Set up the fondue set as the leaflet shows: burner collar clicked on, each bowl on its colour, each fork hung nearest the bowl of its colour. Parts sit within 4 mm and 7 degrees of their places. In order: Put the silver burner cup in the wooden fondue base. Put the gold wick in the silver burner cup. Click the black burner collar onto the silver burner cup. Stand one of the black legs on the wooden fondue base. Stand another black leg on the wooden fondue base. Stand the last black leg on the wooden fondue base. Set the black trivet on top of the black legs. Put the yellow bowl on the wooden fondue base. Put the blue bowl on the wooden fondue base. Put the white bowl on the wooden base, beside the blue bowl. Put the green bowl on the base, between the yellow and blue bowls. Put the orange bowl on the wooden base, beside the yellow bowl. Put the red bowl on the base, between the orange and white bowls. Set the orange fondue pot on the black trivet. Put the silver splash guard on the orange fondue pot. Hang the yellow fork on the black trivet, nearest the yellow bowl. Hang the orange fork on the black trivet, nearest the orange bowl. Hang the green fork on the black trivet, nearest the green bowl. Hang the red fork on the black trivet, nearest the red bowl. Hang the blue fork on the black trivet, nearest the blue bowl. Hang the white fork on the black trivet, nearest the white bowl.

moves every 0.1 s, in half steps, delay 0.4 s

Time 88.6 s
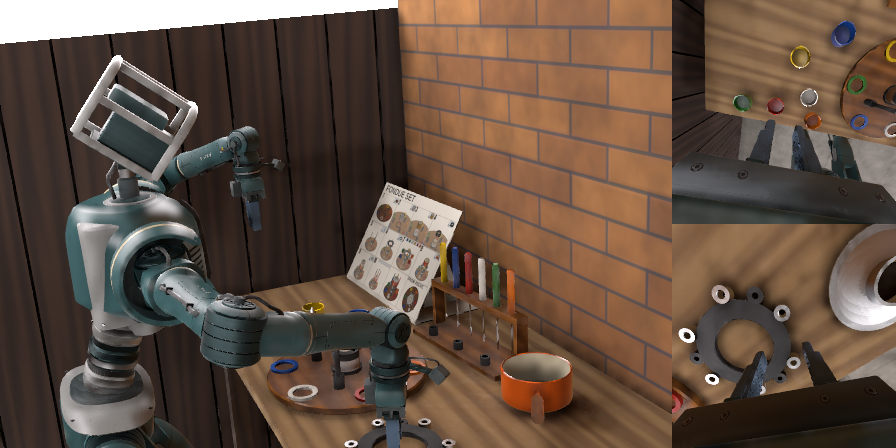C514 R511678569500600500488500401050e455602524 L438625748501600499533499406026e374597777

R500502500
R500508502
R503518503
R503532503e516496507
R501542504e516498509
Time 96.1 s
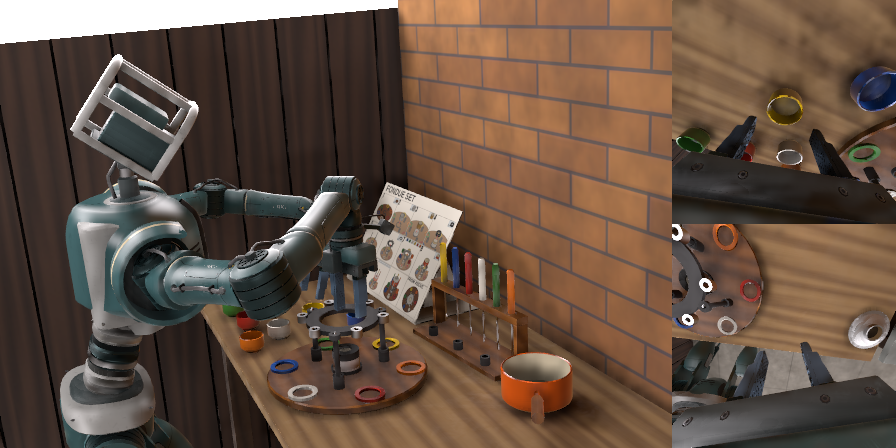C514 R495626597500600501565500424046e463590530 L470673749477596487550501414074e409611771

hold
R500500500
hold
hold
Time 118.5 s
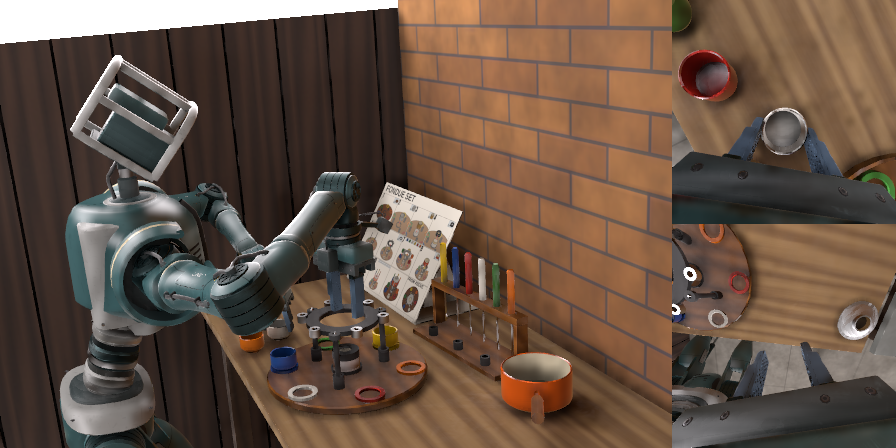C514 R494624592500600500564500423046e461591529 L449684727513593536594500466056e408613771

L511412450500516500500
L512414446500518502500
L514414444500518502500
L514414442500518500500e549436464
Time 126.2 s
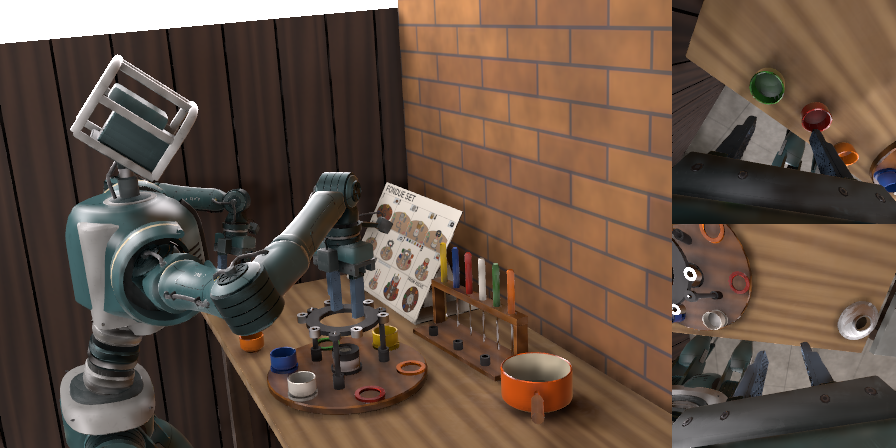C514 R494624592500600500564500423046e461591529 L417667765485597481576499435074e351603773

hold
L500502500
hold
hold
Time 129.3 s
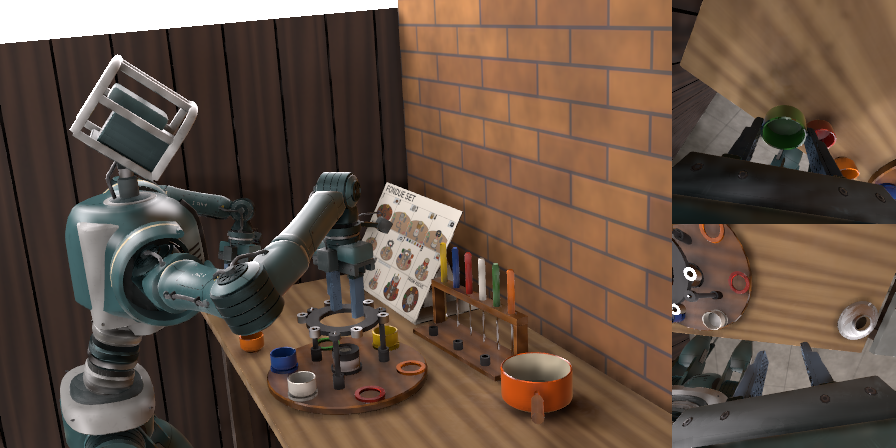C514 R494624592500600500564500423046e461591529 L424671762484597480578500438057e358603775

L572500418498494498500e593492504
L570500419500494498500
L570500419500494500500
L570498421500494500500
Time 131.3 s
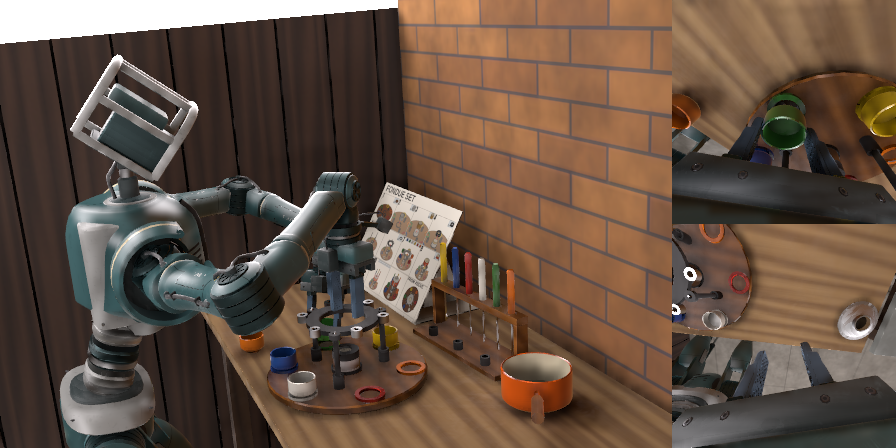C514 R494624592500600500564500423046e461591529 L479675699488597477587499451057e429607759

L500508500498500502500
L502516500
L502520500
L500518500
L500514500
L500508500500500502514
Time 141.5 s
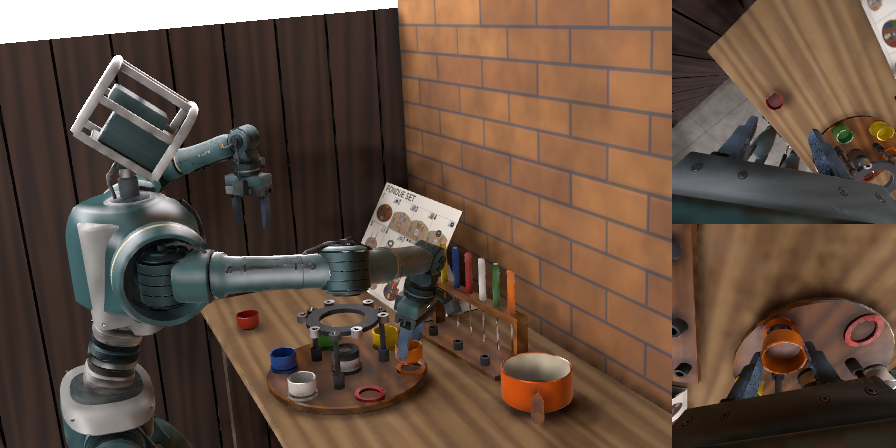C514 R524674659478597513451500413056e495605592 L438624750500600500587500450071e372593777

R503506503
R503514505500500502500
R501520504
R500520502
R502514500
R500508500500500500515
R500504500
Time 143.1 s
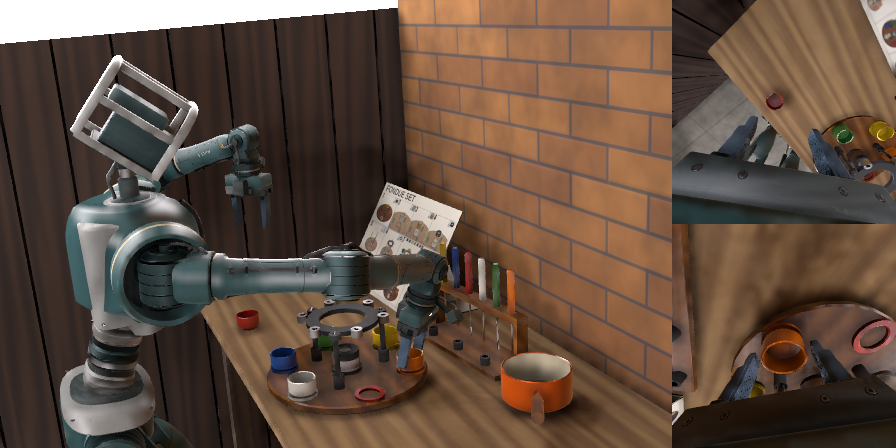C514 R525678660477596513451500413071e495607594 L437626750500600500586500449074e371594777

R470442429497496495500 L433584511495520503500
R464446420497496495500e482458412 L433584511495520505500
R464446420496494493500e474458414 L435582511495518505500e429524467
R464446420494494493500 L435584511493518506500
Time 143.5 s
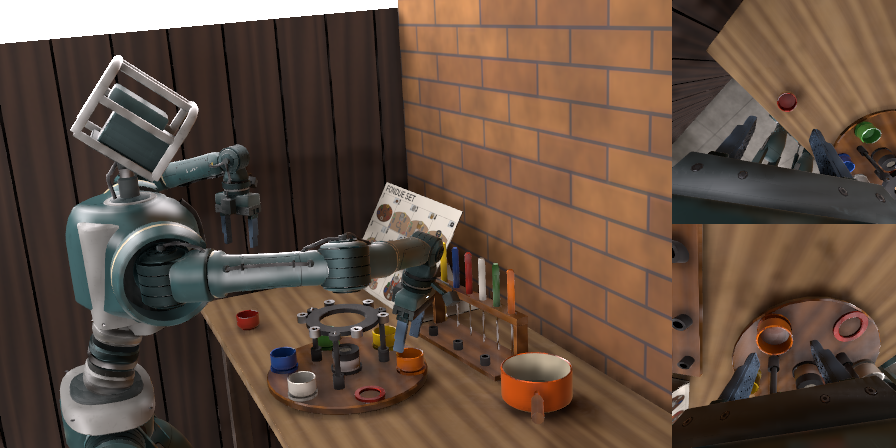C514 R522665654480597512452501412071e495599584 L425641752496600496580501440074e356601774

R465448418494494493500 L437580510495518503500
R466448420496494493500 L446564508497514503500
R465446418496494493500 L462544506497510503500
R466446420495494495500 L482524504
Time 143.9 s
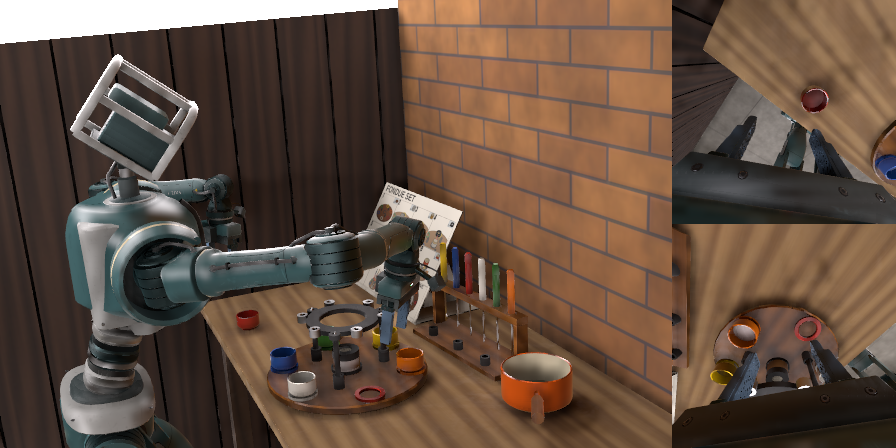C514 R514654637485599508455501411071e489591565 L411659754492599492570500429074e341606768

R466446420495494495500
R464446420494494493500 L500500500
R464446420494494493500
R465446418494494493500
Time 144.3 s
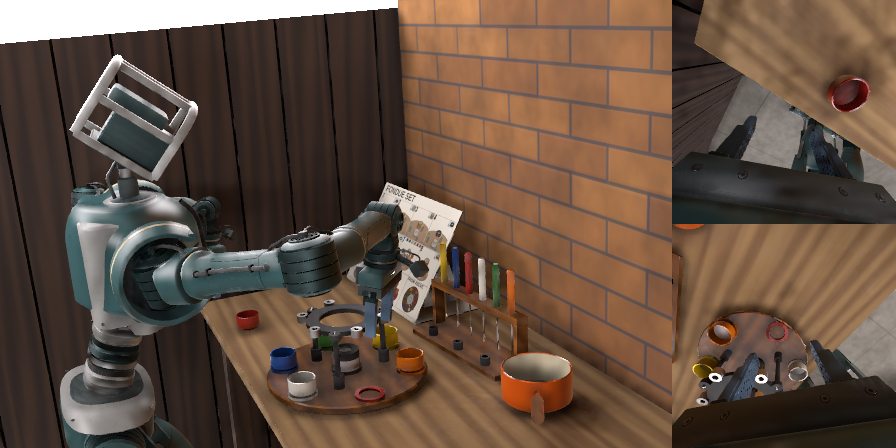C514 R507642619491599505459501409071e480588548 L403670756490599490565499424074e334606763

R468448421497496495500
R474460438497496497500
R480472457497496497500
R491484477
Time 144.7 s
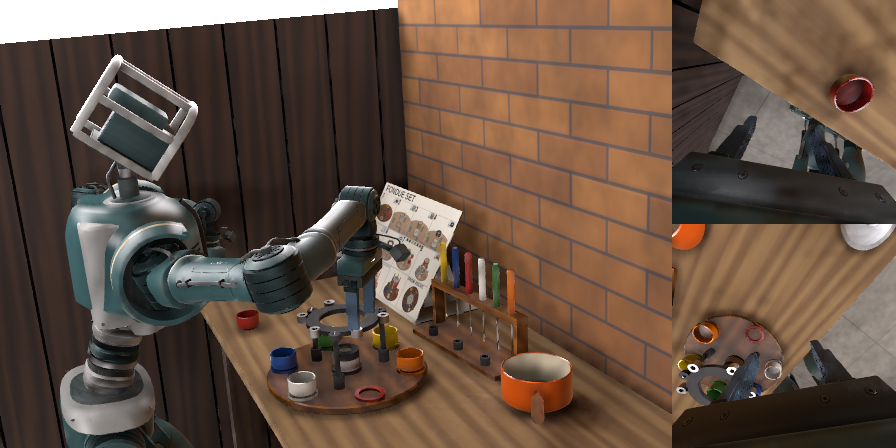C514 R499630602498600502463501407071e468589535 L403670756490599491565499424074e334606763

hold
hold
hold
L500498500
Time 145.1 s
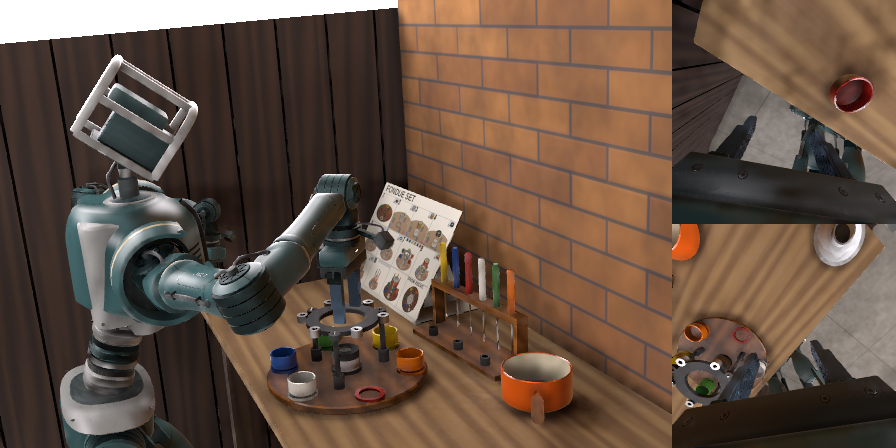C514 R494624592501600501465501406071e460591528 L403670756490599491565500424074e334606763

R500490500e498484500 L500490500e500494500
R500474500e498470500 L500474500e500480498
R500458500e500460500 L500458500e500466498
R498452498e502456502 L500452500e500456500
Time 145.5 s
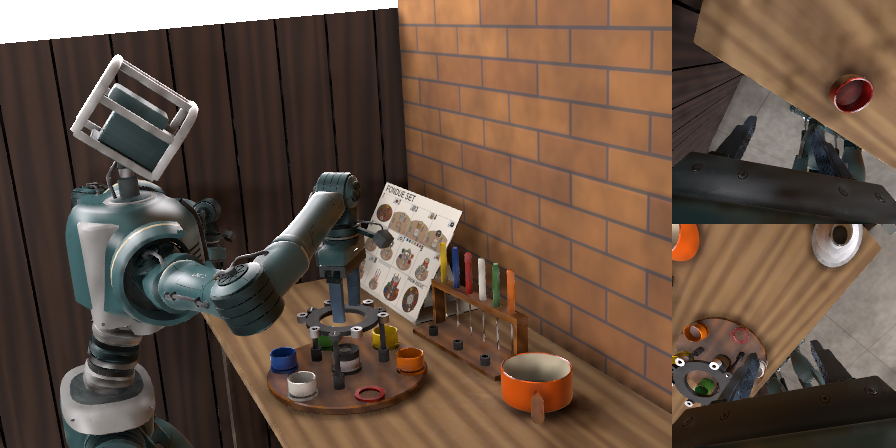C514 R494624592500600500465500406071e461591529 L403670756490599491565500424074e334606763

R500452500e500454500 L500454500e500454500
R500462500e500458500 L500462500e500456500
R500476500e500470500 L500476500e500466502
L500492500
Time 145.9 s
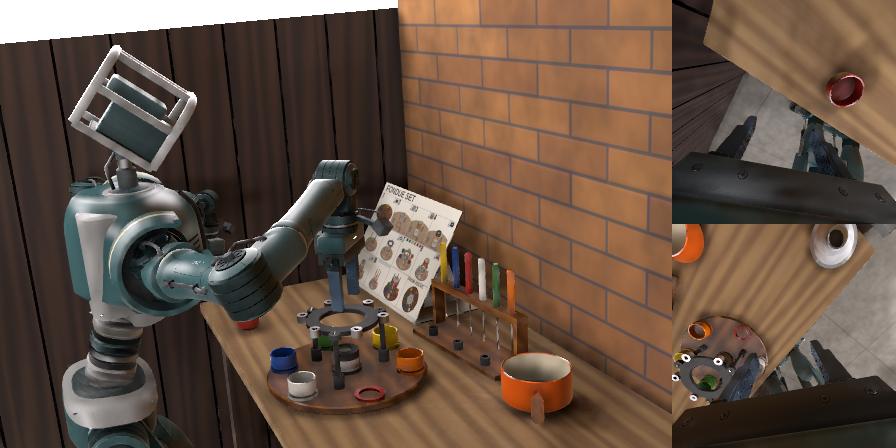C514 R494614592500600500465500406071e460583529 L403660756490599491565500424074e333599763

R500500500
hold
hold
hold
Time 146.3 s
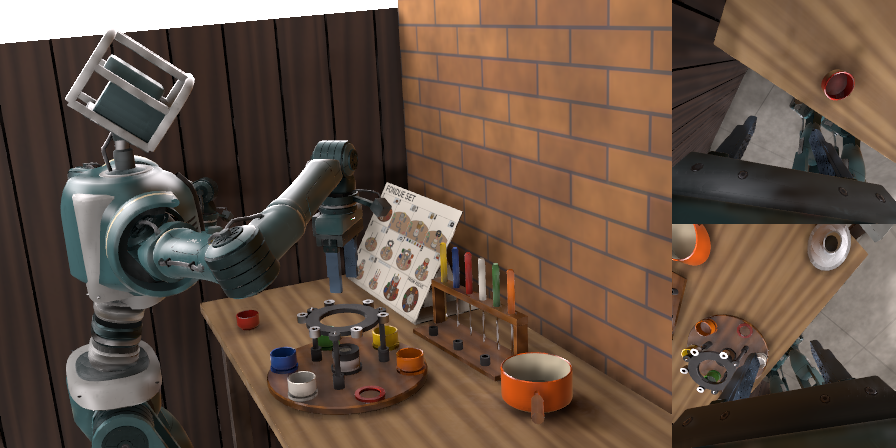C514 R494610592500600500465500406071e460577528 L403656756490599491565500424074e334592763

B505495500
B514487500
B523479500
B530474500
B533471500
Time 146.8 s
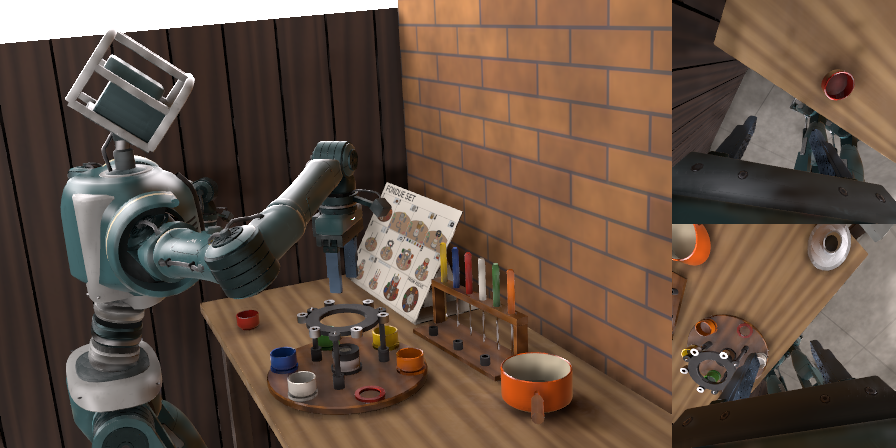C514 R494610592500600500465500406071e461577528 L403656756490599491565499424074e334593763

B532472500
B527476500
B519483500
B509492500
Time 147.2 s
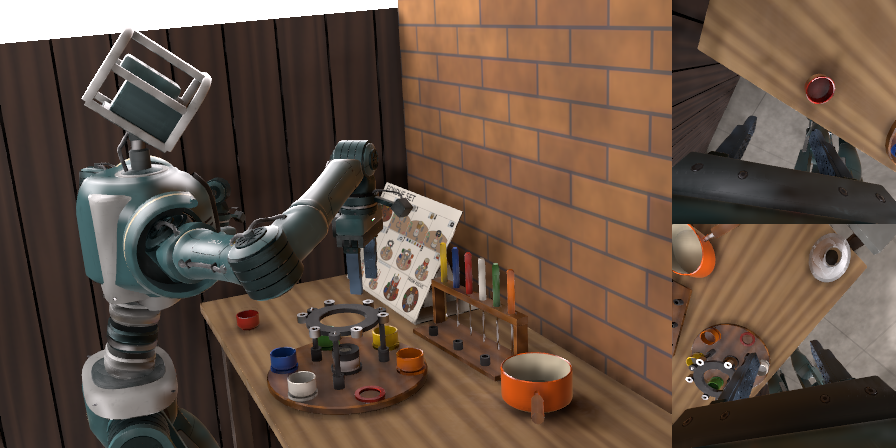C514 R507610587500600500465500406071e476577522 L416656750490599491565499424074e349593757

hold
hold
hold
hold
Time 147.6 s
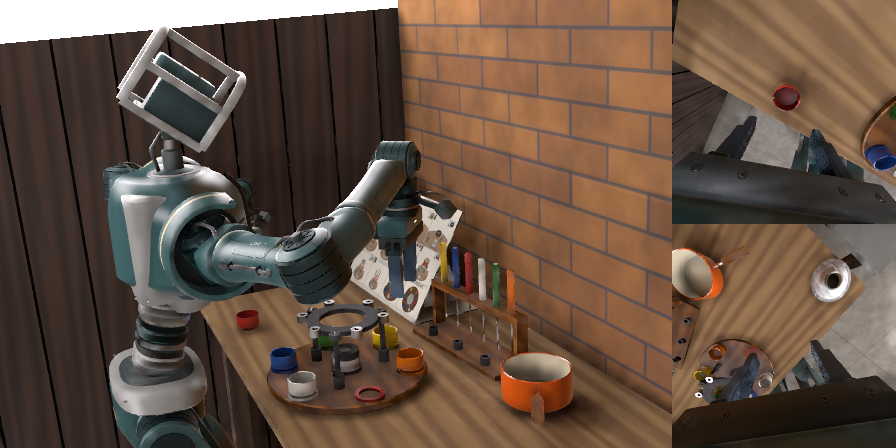C514 R521611581500600500465500406071e487577518 L429656745489599491565500424074e360593753

hold
hold
L498522500
L498544498
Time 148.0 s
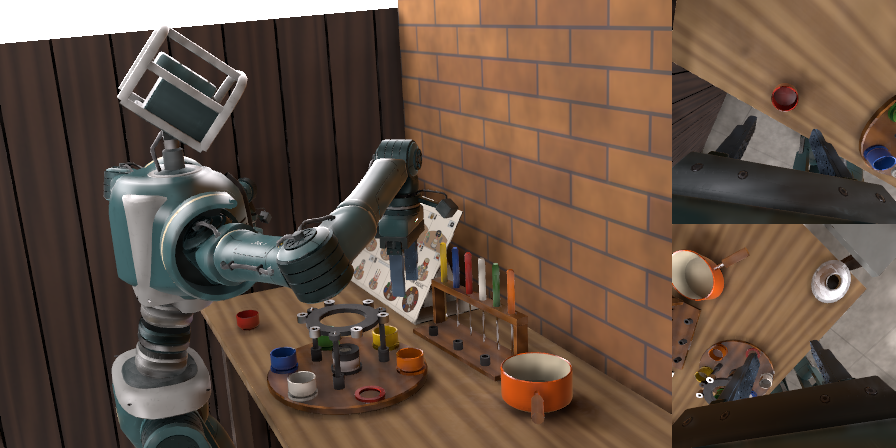C514 R520610582500600500465500406071e486577518 L428656745490599491565500424074e359593753

L498564498
L498572500
L498556500
L498534500
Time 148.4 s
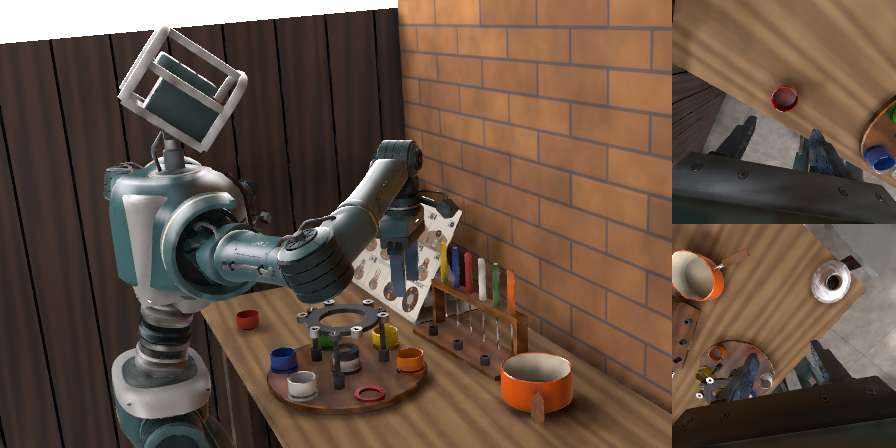C514 R520610581500600500465500406071e486577518 L428659745490599491565500424074e360592753

L500516500
L500506500
hold
hold
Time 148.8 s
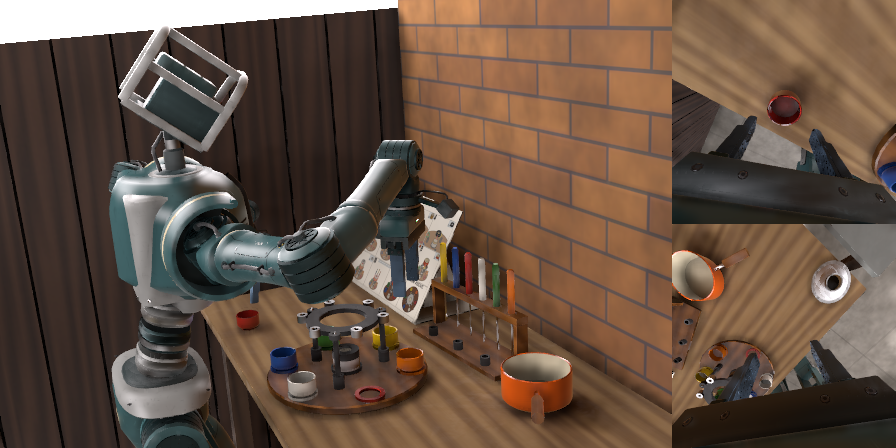C514 R520610582500600500465500406071e486577518 L428672745489599490565500424074e364591756

hold
hold
hold
L500514500
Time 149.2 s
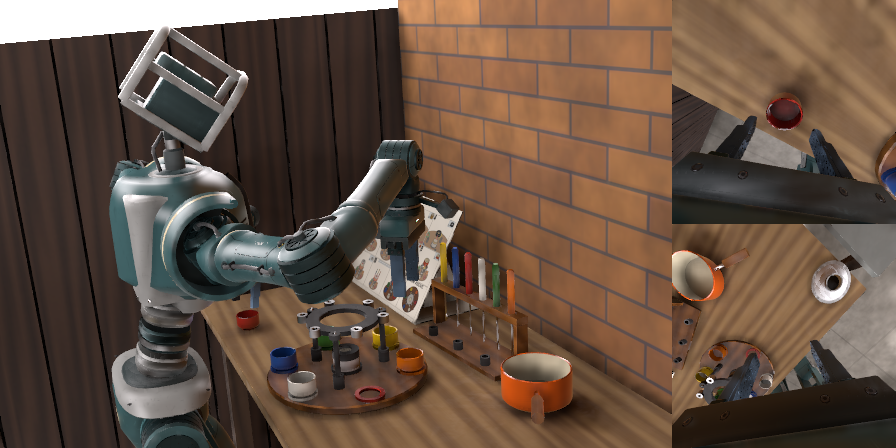C514 R520610581500600500465500406071e486577518 L428674745490599491565500424074e364591756

L500530502
L501542504502500502500
L503546503
L502536502500500500500
L500520502500500500460
L500510500500500500460
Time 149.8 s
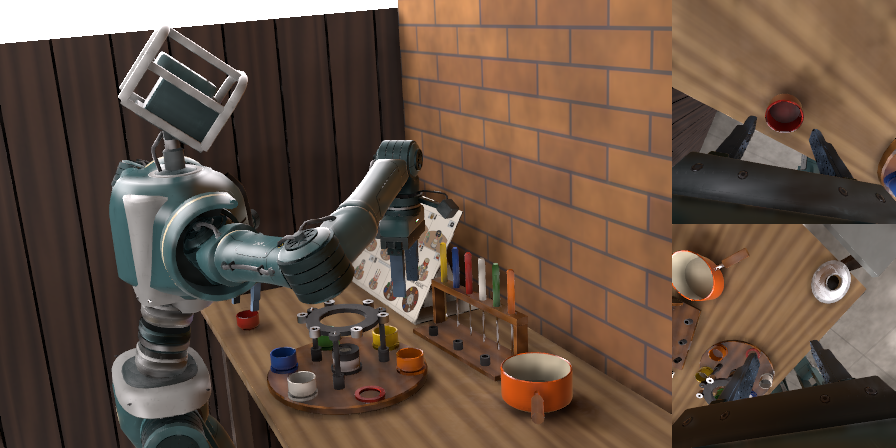C514 R520610581500600500465500406071e486577518 L428678745489599491565500424074e367590758

L500506498500500500460
L500502500500500500460
L500500500500500500490
L500500500500500500490
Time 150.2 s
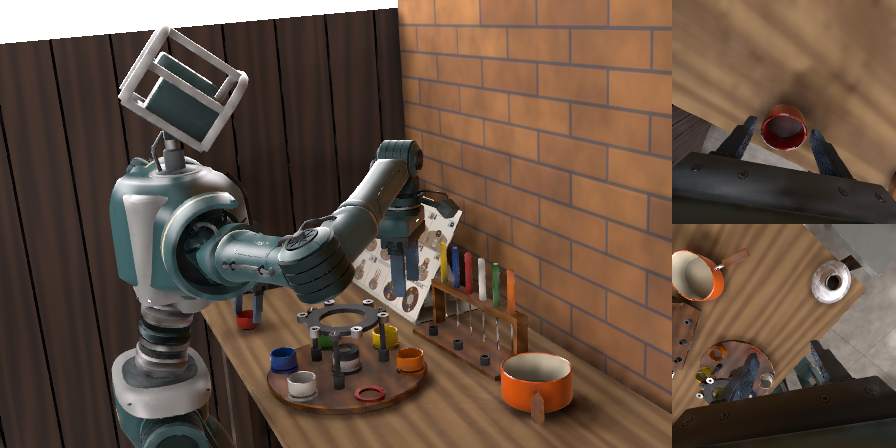C514 R520610581500600500465500406071e486577518 L428685746489599491565501424065e371590760

L500500500500500500490
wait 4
L500478500
L503452495500502500500
L517432476500508498500
L529424457500514500500
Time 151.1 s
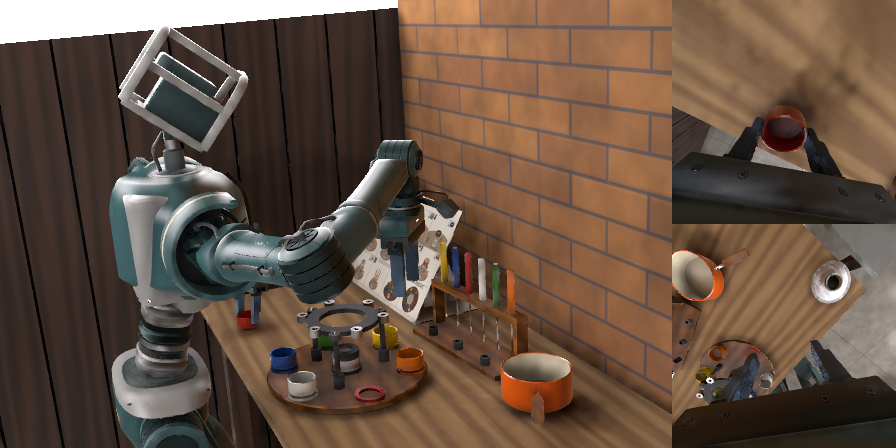C514 R520610581500600500465500406071e486577518 L428685746489599491565501424056e371590760

L539422444500518500500
L541424437498520500500
L541424435498520500500
L543424437500520500500
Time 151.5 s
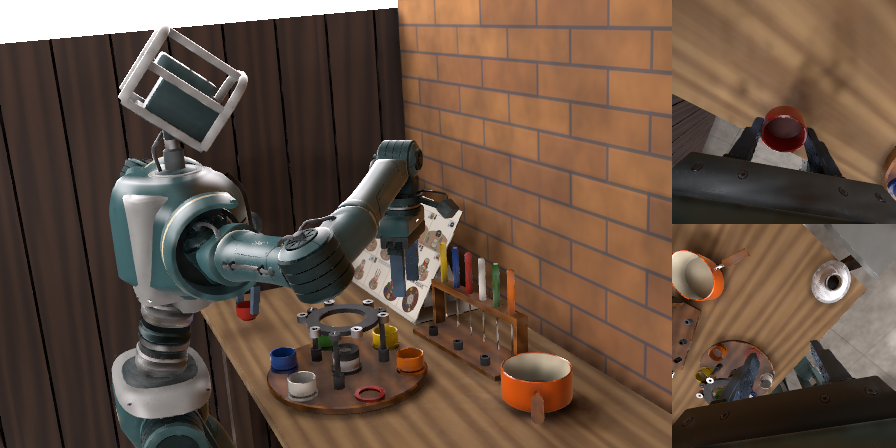C514 R520610581500600500465500406071e486577518 L431672741489599492560500420056e369590759

L543424437500522500500
L543426435498522500500
L544434433498520500500e604468516
L547444428498520500500
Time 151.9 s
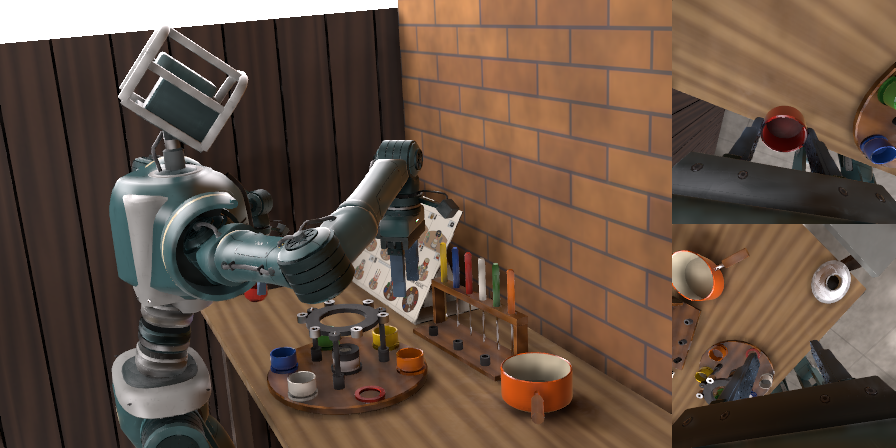C514 R520610581500600500465500406071e486577518 L439657729488599493549500413056e380589763

L552458423498522500500
L553474418498522500500
L557488415500520498500
L558496411500520498500e634476458
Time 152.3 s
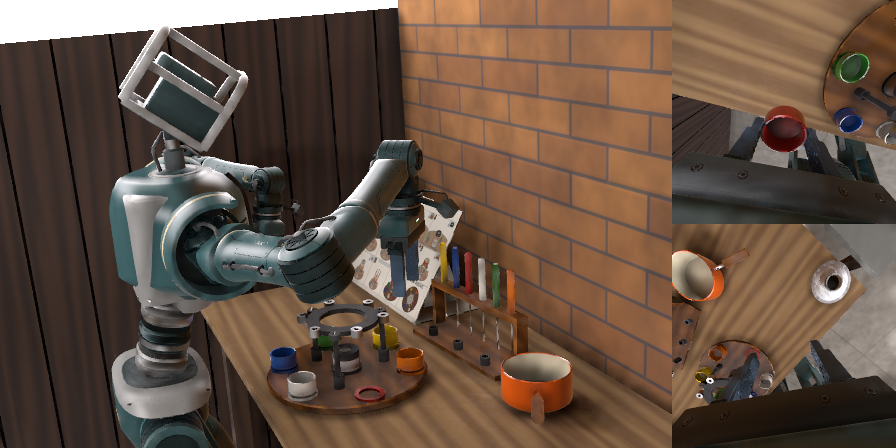C514 R520610582500600500465500406071e486577518 L449642715487599496535500406056e403583767

L559498409498520500500e630480442
L561500408498522500500e620486434
L561500408498522498500e608494426
L562500410500520498500e597494421
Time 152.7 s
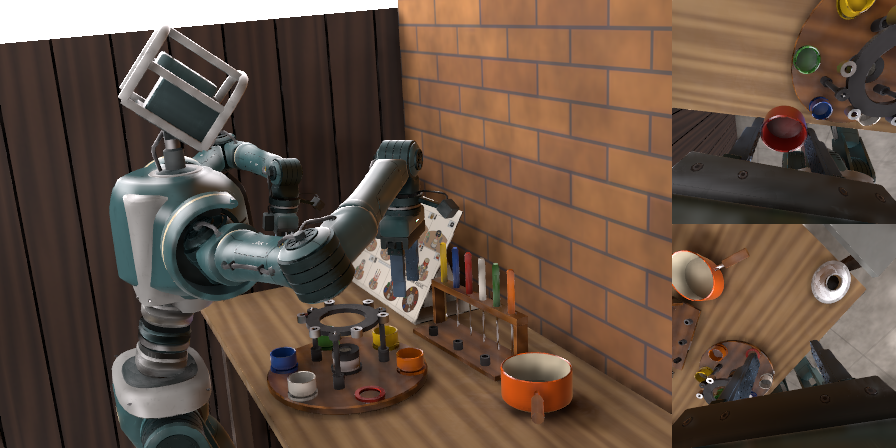C514 R520610582500600500465500406071e486577518 L460637697486599498519500402056e432577761

L562502410500520498500e587498415
L562502410500522498500e575500415
L562500410498522498500e567502407
L562500410498520498500
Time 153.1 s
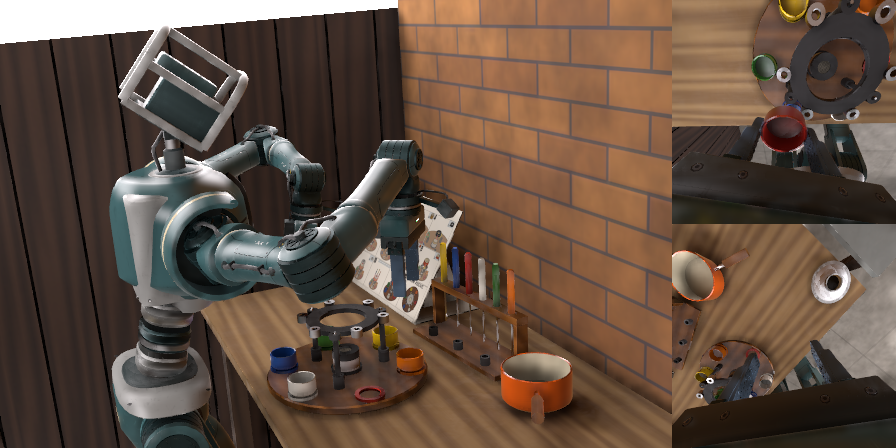C514 R520610581500600500465500406071e486577518 L473636677485599499504500400056e457575745

L562502410500520498500
L561504415500520498500
L555516424500522498500
L546532438500522498500
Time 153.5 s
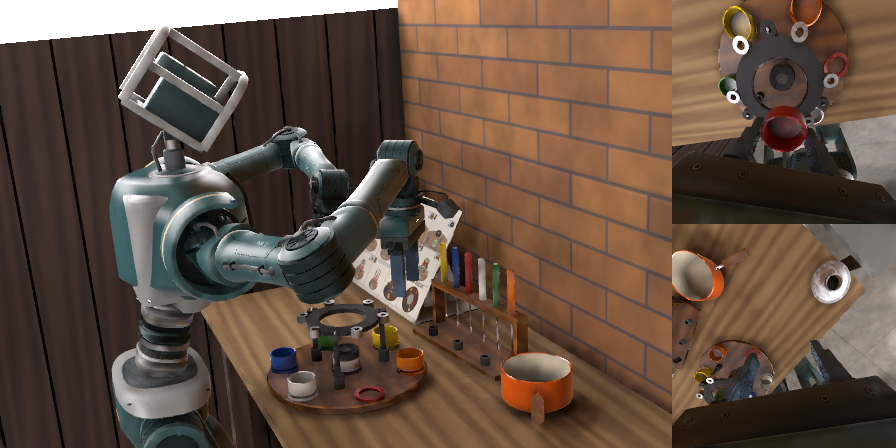C514 R520610581500600500465500406071e486577518 L486637657485599502488500401056e472575725

L535554457500520498500
L525574474500520498500
L516592488500522498500
L508602498500522498500
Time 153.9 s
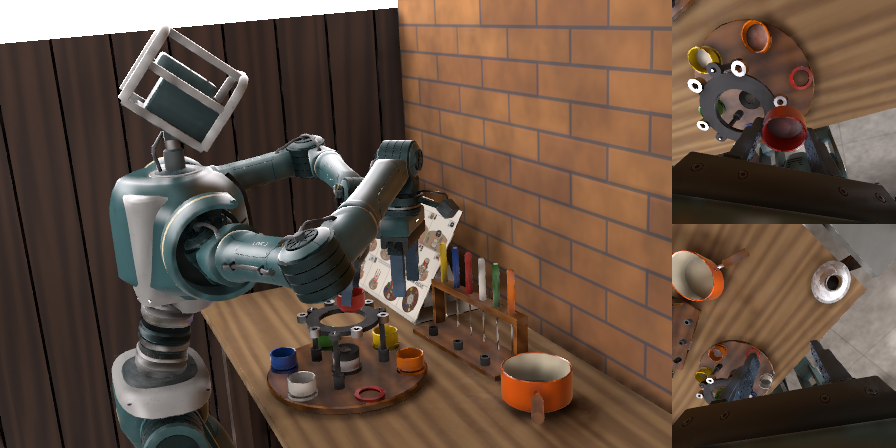C514 R520610581500600500465500406071e486577518 L497639639486599504472500404056e480579706

L502602502500518498500
L500590502500512500500
L500564502500506500500
L498536502
